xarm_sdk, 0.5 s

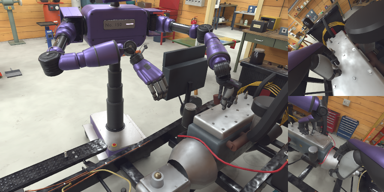R 713 34 1019, -5 30 -95, 96 27 3, 66, tips 26 36 218, 37 128 220, 7 128 219, -22 129 212, -48 132 191. L 894 504 903, 0 -2 -100, 28 -96 2, 26, tips 27 -56 218, 37 -108 220, 7 -108 219, -22 -109 213, -48 -112 191. Camera 1799 -674 1677, -77 43 -47, 46 88 5
right.set_servo_cartesian([713.1, 33.7, 1018.9, 178.1, -17.8, 106.5])
right.set_gripper_position(332)
right.move_thumb(26.3, 36.0, 217.9)
right.move_index(36.5, 127.9, 219.7)
right.move_middle(6.8, 127.9, 219.3)
right.move_ring(-21.8, 128.8, 212.5)
right.move_little(-47.7, 132.1, 191.2)
left.set_servo_cartesian([894.2, 503.6, 903.0, 179.1, 0.4, 16.2])
left.set_gripper_position(132)
left.move_thumb(26.5, -55.9, 217.8)
left.move_index(36.6, -107.9, 219.6)
left.move_middle(7.4, -108.4, 219.2)
left.move_ring(-22.1, -108.8, 212.8)
left.move_little(-48.3, -112.2, 191.0)

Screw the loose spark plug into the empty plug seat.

right.set_servo_cartesian([713.3, 33.9, 1019.1, 178.2, -17.9, 106.6])
right.set_gripper_position(335)
right.move_thumb(26.3, 35.5, 217.5)
right.move_index(36.4, 127.1, 220.0)
right.move_middle(6.6, 127.8, 219.6)
right.move_little(-47.7, 132.2, 191.2)
left.set_servo_cartesian([893.0, 505.3, 902.4, 180.0, 0.4, 42.1])
left.set_gripper_position(129)
left.move_thumb(26.9, -55.7, 217.1)
left.move_index(36.6, -108.1, 219.3)
left.move_middle(7.4, -107.5, 219.2)
left.move_little(-48.3, -111.8, 191.0)
